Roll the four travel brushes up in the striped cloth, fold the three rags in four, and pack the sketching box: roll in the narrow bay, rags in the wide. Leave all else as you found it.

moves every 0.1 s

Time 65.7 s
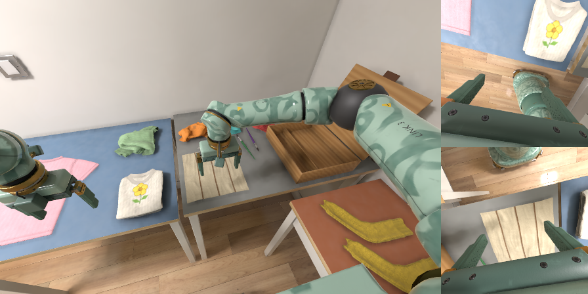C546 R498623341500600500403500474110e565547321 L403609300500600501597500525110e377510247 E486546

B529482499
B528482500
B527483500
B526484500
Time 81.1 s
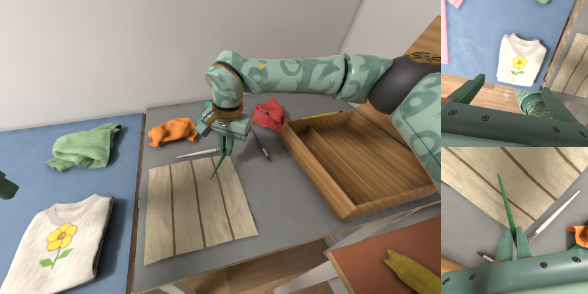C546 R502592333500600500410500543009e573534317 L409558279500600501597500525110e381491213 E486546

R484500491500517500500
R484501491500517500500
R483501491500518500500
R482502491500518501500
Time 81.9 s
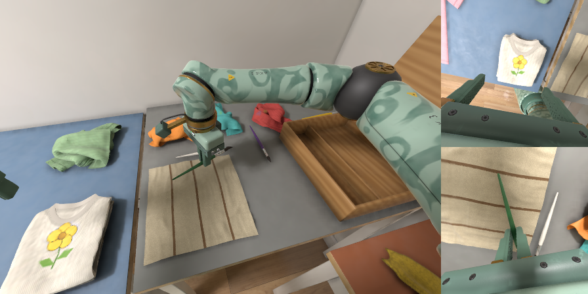C546 R488595326500600499443500582009e561539318 L409558279500600501597500525110e382491213 E486546

R486506493500518500500
R487506494501518500500e487512499
R490506495501518501500
R492507496500517501500
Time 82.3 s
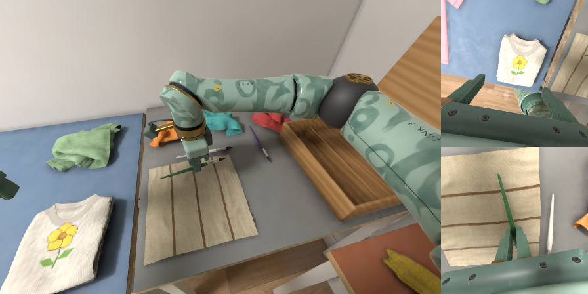C546 R483598324500600500466500594009e555543318 L409559279500600501597500525110e382491213 E486546

R495507498500511500500
R497508499
R498509499
R498509499
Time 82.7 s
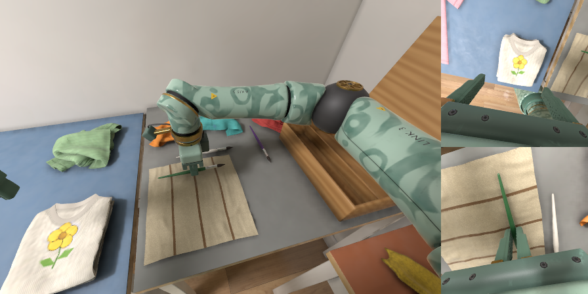C546 R481601324500600500476500597009e554546318 L409559279500600501597500525110e381491213 E486546

R499510499
R499510499
R500506499
R500502499
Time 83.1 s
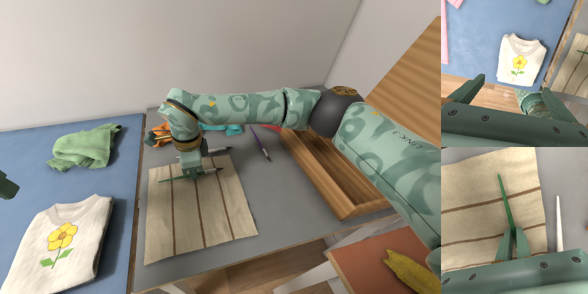C546 R480605323500600500476500597009e553548318 L409559279500600501597500525110e381491213 E486546

hold
hold
R500500500500500500511
hold
hold
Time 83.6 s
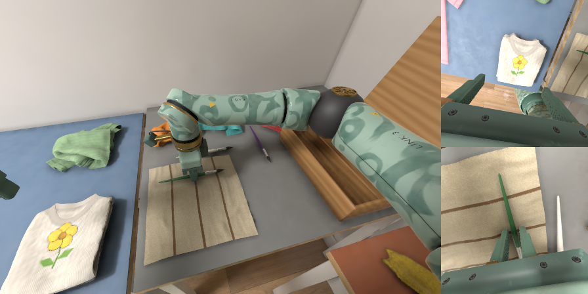C546 R480605323500600500476500597020e553548318 L409559279500600501597500525110e381491213 E486546

hold
R500496499
R500490499
R500485500
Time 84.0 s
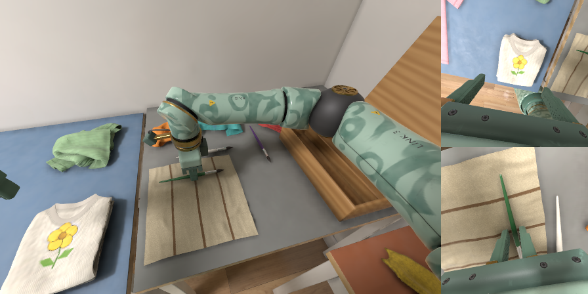C546 R480604323500600500476500597020e553547318 L409559279500600501597500525110e381491213 E486546

R501484500
R501487500
R500493499
hold
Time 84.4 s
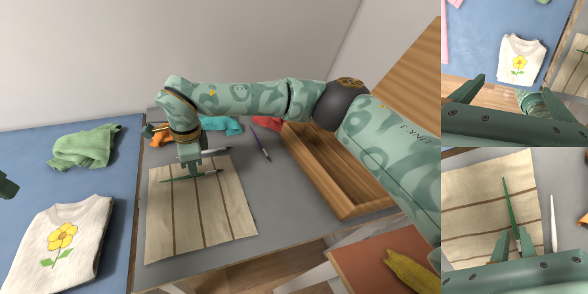C546 R480599323500600500476500597020e553544318 L409559279500600501597500525110e381491213 E486546

hold
hold
R507494504500494500503
R513489508500487500504
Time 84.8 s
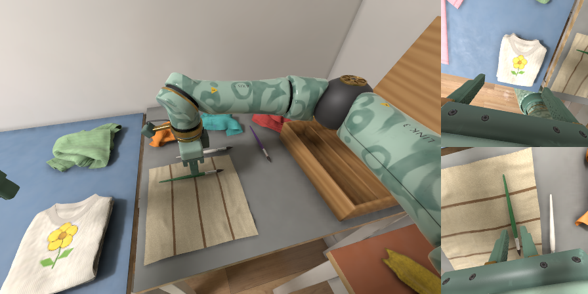C546 R482597325500600500470500595024e554544318 L409559279500600501597500525110e382491213 E486546

R516487510500484500500
R516488510500483500500
R516491510500483500500
R517493510500484500500
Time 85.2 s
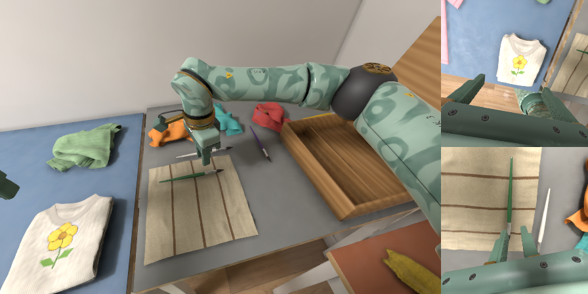C546 R489593329500600500448500585024e560539318 L409559279500600501597500525110e381491213 E486546

R518496510500484500500
R520498512500483500503
R522500513500483499500
R523501513500483499500
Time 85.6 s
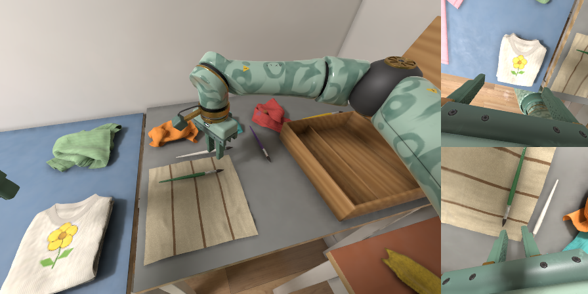C546 R497593334500600500429500570027e567536318 L409559279500600501597500525110e381491213 E486546

R524500514500483500500
R525500515500483500500
R525500515500483500500e519499497
R525500515500483499500e519500496
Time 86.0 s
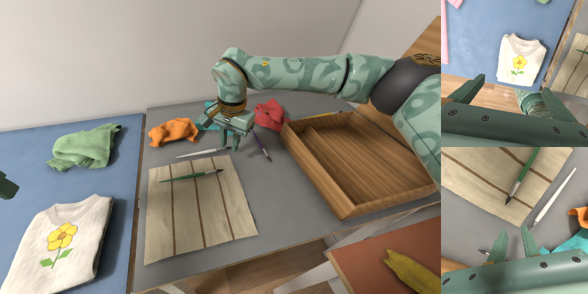C546 R507593340500600500414500550027e575534317 L409558279500600501597500525110e381491213 E486546

R526501515500483499500
R526500515500482500500
R525501513500482500500
R524501514501483500500
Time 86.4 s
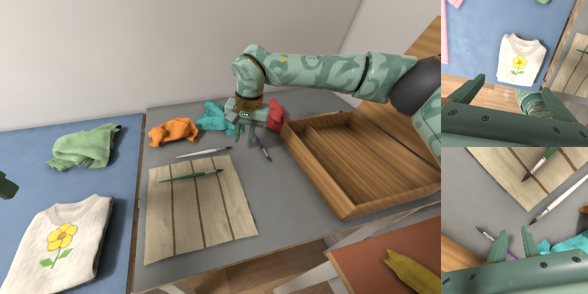C546 R518593346500600500404500527027e582534315 L409558279500600501597500525110e381491213 E486546

R523501513500483500500
R522501513500483499503
R520502511500483499500
R517502510500483500500
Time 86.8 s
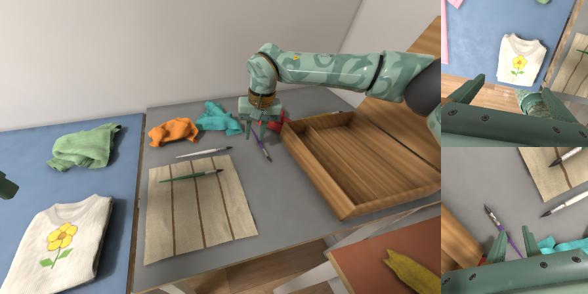C546 R526594352500600500400500502030e587533313 L409558279500600501597500525110e381491213 E486546

R515502508500483500500
R513503507500483500500
R510506506500487500500
R509510505501492500500
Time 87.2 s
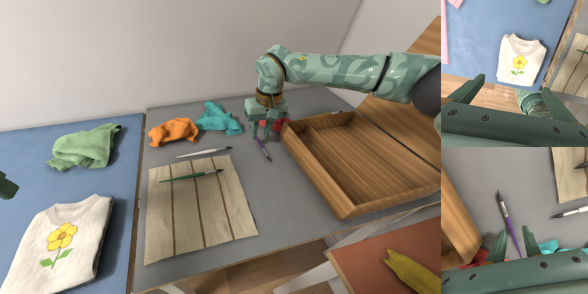C546 R531596355500600499402500481030e589533312 L409558279500600501597500525110e381491213 E486546

R507514504501494500500
R505515503500494500500
R502514501
R501513500500499500497
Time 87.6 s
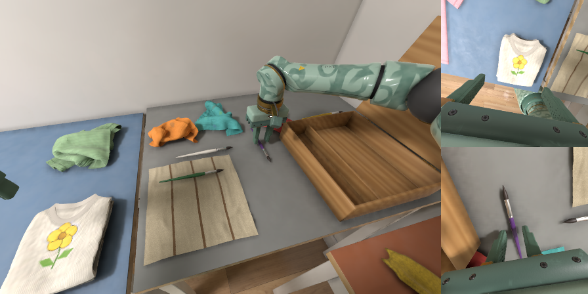C546 R533603356500600500403500475029e590536312 L409558279500600501597500525110e381491213 E486546

R500511499
R500509499
R500505499
hold
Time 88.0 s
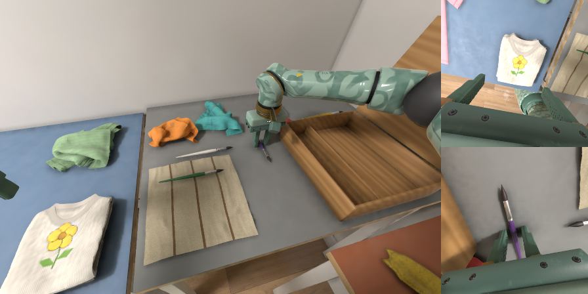C546 R533606356500600500403500475027e590538312 L409558279500600501597500525110e381491213 E486546

hold
R500499500500500500496
hold
R500500499500500500496
R500500499500500500496
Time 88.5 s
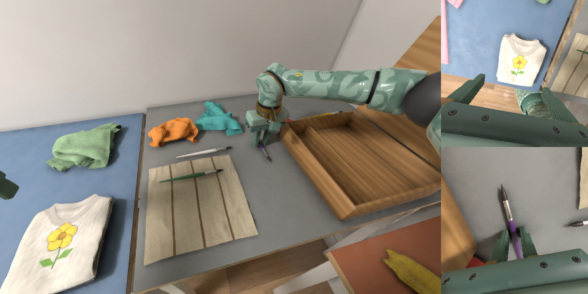C546 R533606356500600500403500475022e590538312 L409558279500600501597500525110e381491213 E486546

R500499500500500500496
R500499500500500500496
R500499499500500500496
R500499499500500500496
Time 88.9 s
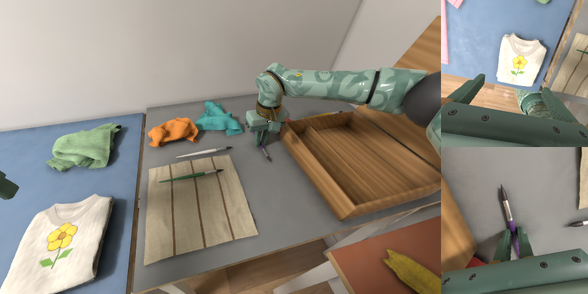C546 R533606356500600500403500475014e590538312 L409558279500600501597500525110e381491213 E486546

R501499500500500500496
R500500500500500500497
hold
R500500499
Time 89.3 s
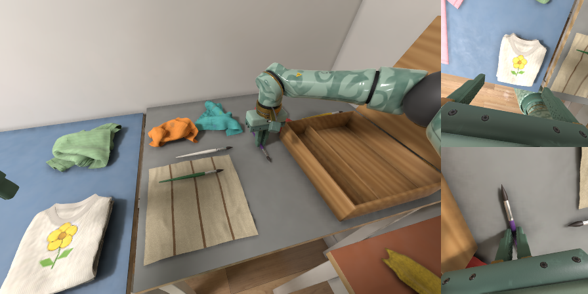C546 R533606356500600500403500475009e590538312 L409558279500600501597500525110e381491213 E486546

R500500499501500500497
hold
R500500500500500500500
hold
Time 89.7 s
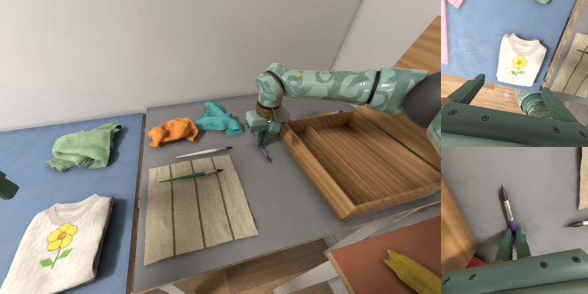C546 R533606356500600500403500475009e590538312 L409558279500600501597500525110e381491213 E486546

hold
R500490499500502500500
R499480499500504500500
R498477498500505500500
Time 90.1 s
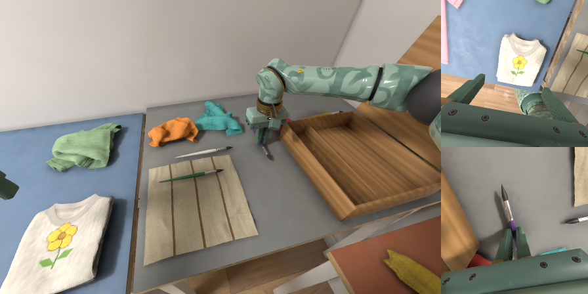C546 R533602356500600500403500478009e590536312 L409558279500600501597500525110e381491213 E486546

R498482497500505500500
R496488496500509500500
R494491495500513500500
R491493492500515500500
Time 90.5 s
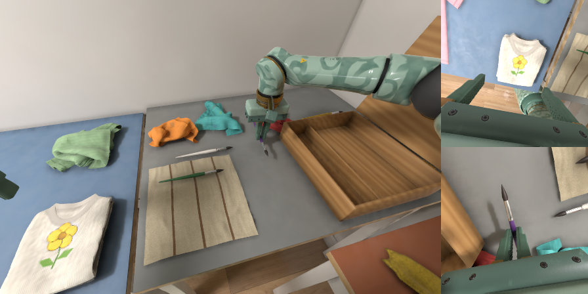C546 R532597355500600500401500488009e590533312 L409558279500600501597500525110e381491213 E486546

R489494489500515500500
R486495487500515500500
R483495486500515500500
R481495485500515500500
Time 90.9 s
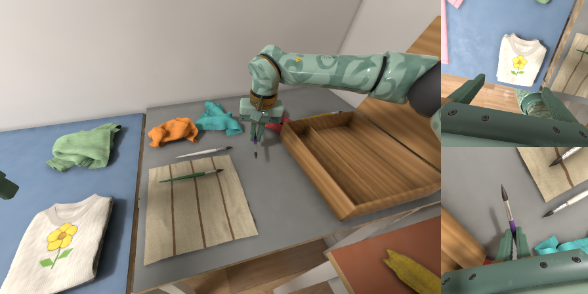C546 R526594349500600500401500512009e588533313 L409558279500600501597500525110e381491213 E486546

R480495484500515500500
R479496483500515500500
R479497482500515501500
R478498482500515501500
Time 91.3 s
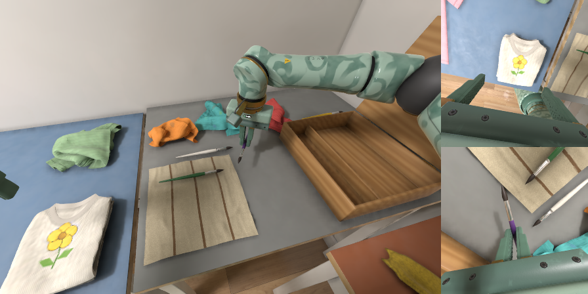C546 R517593343500600500406500534009e584533314 L409558279500600501597500525110e381491213 E486546

R478498483500515500500
R479498484500515500500
R479499485500515501500
R479500485499515501500
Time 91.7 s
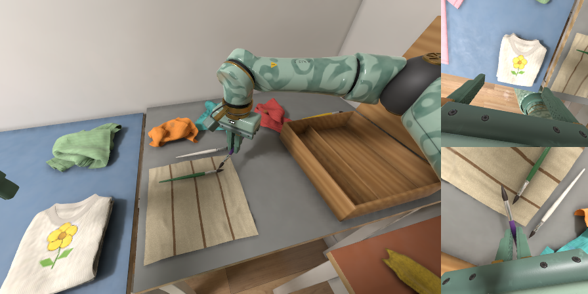C546 R508592336500600500416500554009e578534316 L409558279500600501597500525110e381491213 E486546

R478500485499516500500
R475501485500517500500
R474502484500517500500
R474504483500517500500
